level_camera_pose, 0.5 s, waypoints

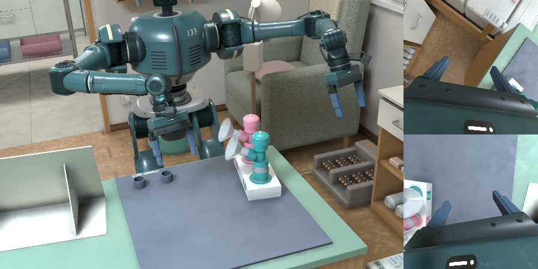R -114 716 1256, 17 93 -32, -88 0 -47, 97. L 411 661 1398, 23 92 -30, -79 -1 -61, 96. Base. Camera 1673, -3 46 89, 100 6 0
R471679564517593468412500453097 L603665600523592470421499439096 B500500500

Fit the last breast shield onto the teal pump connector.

done
